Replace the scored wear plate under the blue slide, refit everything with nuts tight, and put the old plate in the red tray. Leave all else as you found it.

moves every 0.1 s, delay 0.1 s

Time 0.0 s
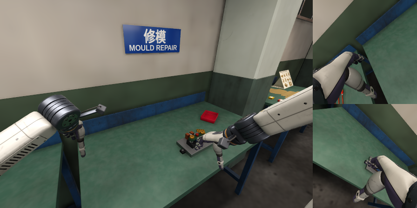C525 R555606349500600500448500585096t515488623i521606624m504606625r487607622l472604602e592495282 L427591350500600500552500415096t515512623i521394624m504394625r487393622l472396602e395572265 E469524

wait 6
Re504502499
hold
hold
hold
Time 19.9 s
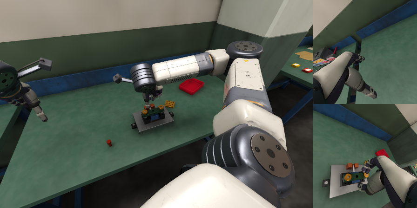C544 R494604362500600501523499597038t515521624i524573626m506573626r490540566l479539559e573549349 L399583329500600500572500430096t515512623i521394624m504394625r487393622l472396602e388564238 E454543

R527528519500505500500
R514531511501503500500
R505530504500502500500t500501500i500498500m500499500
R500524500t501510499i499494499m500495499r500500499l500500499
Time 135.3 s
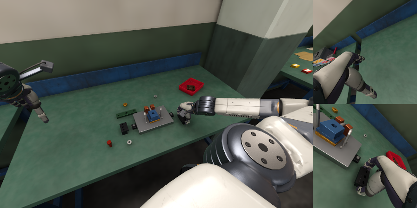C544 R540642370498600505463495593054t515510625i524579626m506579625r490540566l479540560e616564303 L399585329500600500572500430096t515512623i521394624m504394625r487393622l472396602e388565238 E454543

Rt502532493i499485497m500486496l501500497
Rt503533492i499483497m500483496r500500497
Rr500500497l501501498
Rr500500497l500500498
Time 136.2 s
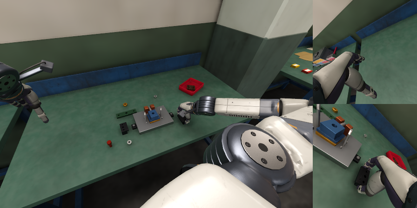C544 R540642369498600504463495593050t515514624i523579625m506579625r490540559l479540554e616564303 L399585329500600500572500430096t515512623i521394624m504394625r487393622l472396602e388565238 E454543

R494467501i499483497r500501498l500501498
R488457501
R478454501e495499510
R469457502r499502499
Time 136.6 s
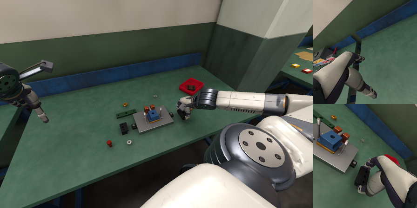C544 R538630370498600505463495593050t515514624i524579625m506579625r491541557l478542552e616561302 L399585329500600500572500430096t515512623i521394624m504394625r487393622l472396602e388565238 E454543

R462463504
R457470505
R454478505
R456488504
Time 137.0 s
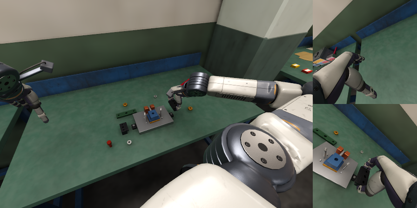C544 R523615371498600504463495593050t515514624i524579625m506579625r490542556l478542551e611561315 L399585329500600500572500430096t515512623i521394624m504394625r487393622l472396602e388565238 E454543

R466501503
R478509502
R490513500
R497511499
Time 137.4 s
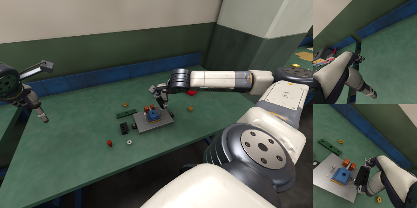C544 R510613372498600504463495593050t516514624i524579625m506579625r490542556l478542551e601558329 L399585329500600500572500430096t515512623i521394624m504394625r487393622l472396602e388565238 E454543

hold
hold
hold
R501499500
R502500500
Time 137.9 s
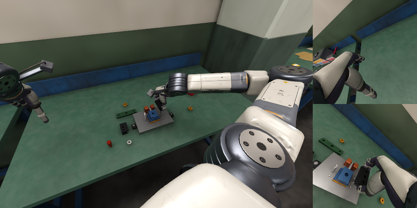C544 R508617372498600505463495593050t515514624i524579625m506579625r490542556l478542551e599558330 L399585329500600500572500430096t515512623i521394624m504394625r487393622l472396602e388565238 E454543

R502501500500501500500
R501502500
R500503500
R500504499
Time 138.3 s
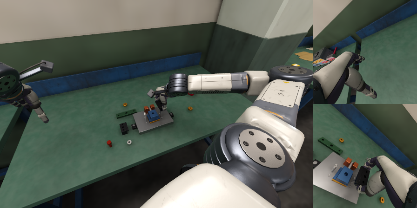C544 R508618372498600505463495593050t515514624i524579625m506579625r490542556l478542551e599558330 L399585329500600500572500430096t515512623i521394624m504394625r487393622l472396602e388565238 E454543

R500504499
hold
hold
hold
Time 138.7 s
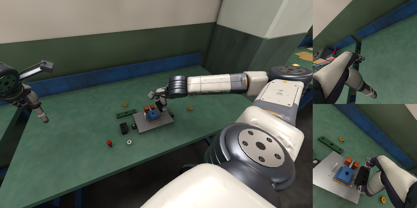C544 R508620372498600505463495593050t515514624i524578625m506579625r490542556l478542551e599558330 L399585329500600500572500430096t515512623i521394624m504394625r487393622l472396602e388565238 E454543

R500506500
R500515500
R500521500
R500522499
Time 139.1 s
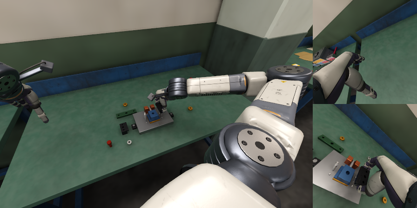C544 R508623373498600505463495593050t516514624i524578625m507579625r490542556l478542551e599558331 L399585329500600500572500430096t515512623i521394624m504394625r487393622l472396602e388565238 E454543

R500521499
R500519500
R500514500
R501510499
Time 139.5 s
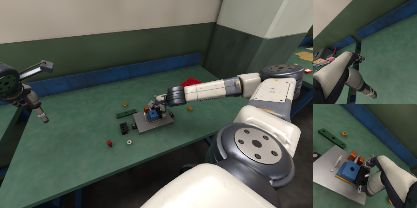C544 R508632372498600505463495593050t516513624i524578625m506579625r490542556l478542551e596558333 L399585329500600500572500430096t515512623i521394624m504394625r487393622l472396602e388565238 E454543

R501506500
R500504500
Rt501533492r500501500
hold
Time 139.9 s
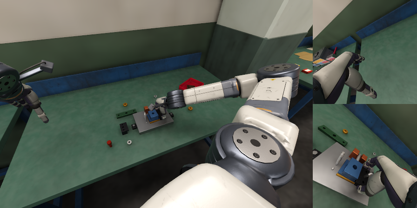C544 R508636373498600505463495593050t516514624i524578625m507579625r490542556l478542551e595558334 L399585329500600500572500430096t515512623i521394624m504394625r487393622l472396602e388565238 E454543

hold
R500501500t500517498i499491499m499491498
Rt501500500i500500501m500499500r500499500
Rt501498500i500502500m500502500
Rt501496500i500504500m500504500
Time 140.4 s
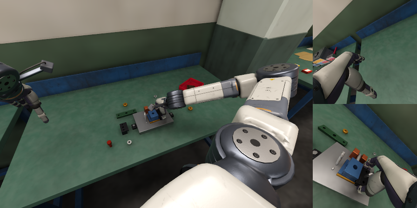C544 R508636373498600505463495593052t515513625i524579626m506579625r490543556l478542551e595558334 L399585329500600500572500430096t515512623i521394624m504394625r487393622l472396602e388565238 E454543

Rt500494500i500507500m500507500r500499502l500499501
Ri500506500r500500504l500498504
Rt499498500i500502500m500502500r500499504l500499503
Rt499501500r500499506l501499505
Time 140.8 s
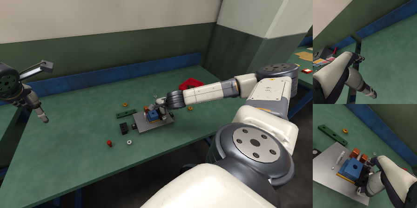C544 R508636373498600505463495593064t516507625i524586626m506586625r490541558l478541553e595558334 L399585329500600500572500430096t515512623i521394624m504394625r487393622l472396602e388565238 E454543

R500495500l501499504
R500486500t500502500r500499505l501499504
R500474500r500500502l500500502
R501463500r500500502l500500502
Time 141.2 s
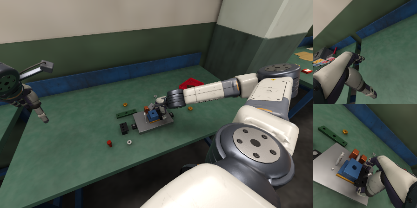C544 R508634372498600505463495593063t515508625i524585626m506585625r490540564l479539558e596558333 L399585329500600500572500430096t515512623i521394624m504394625r487393622l472396602e388565238 E454543

R500458501t500511500i500489500m500488500l500500501
R500459504t500511500e507502492
R497469515t500511500i500489500m500488500
R495481531t500503500i500494500
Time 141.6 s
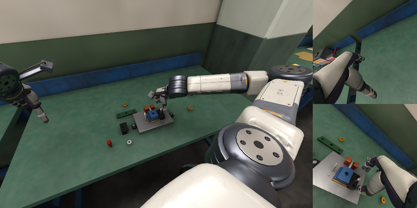C544 R508618373498600505463495593047t515516625i524577626m506577626r490540566l479539560e599558330 L399585329500600500572500430096t515512623i521394624m504394625r487393622l472396602e388565238 E454543

R493494544t500503500
R491505552t500500499
R491514554t500504499i499497499m500497499r500500499l500500499
R492520553500500500500t500502500i500499500m500499500r499500500l501500500
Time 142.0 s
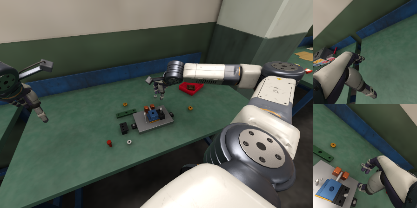C544 R506613389498600504463495593036t515520625i524571626m506571626r490540566l479539560e594557335 L399584329500600500572500430096t515512623i521394624m504394625r487393622l472396602e388565238 E454543

R493525551t500505499i500497499m500498499r500500499e472497522
R493530548500500500500t501509499i500496499m500496499r500500497l500500498e469497521
R493534542t500500501i500501500m500501500r500500501l500500501e469500520
R495537534t500498501r500500501l500500501
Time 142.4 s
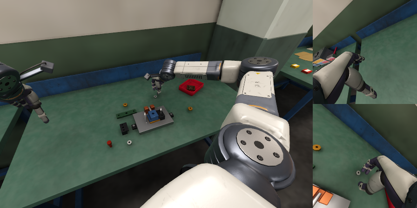C544 R502624411498600503463496593028t515525623i524568625m506569625r490540565l479539559e582557344 L399585329500600500572500430096t515512623i521394624m504394625r487393622l472396602e388565238 E454543

R497533523t499495501
R499526511
R500516503500500500500
hold
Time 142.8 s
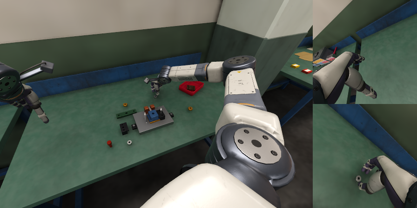C544 R501637421498600503463496593033t515523625i524571625m506570625r490540566l479539560e573559349 L399585329500600500572500430096t515512623i521394624m504394625r487393622l472396602e388565238 E454543

hold
hold
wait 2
R501501500
hold
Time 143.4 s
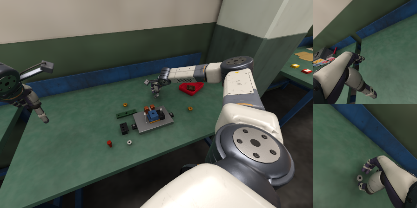C544 R501638421498600503463497593033t515523625i524571625m506570625r490540566l479539560e572560350 L399585329500600500572500430096t515512623i521394624m504394625r487393622l472396602e388565238 E454543

hold
hold
R500509500
R499517500t500505500i500496500m500496500
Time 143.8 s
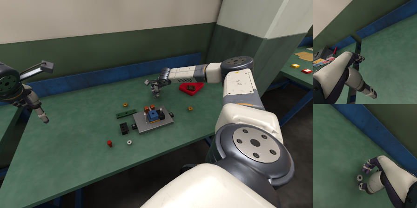C544 R501639421498600503463496593033t515523625i524571625m506571625r490540566l479539560e572560350 L399585329500600500572500430096t515512623i521394624m504394625r487393622l472396602e388565238 E454543

R499517500t500506499i500498500m500498500l500500499
R499511500t500504500i500496500m500496500l501500500
Rt500505499l500500499
Rt501509498i499495499m500496499r500500497l500500498
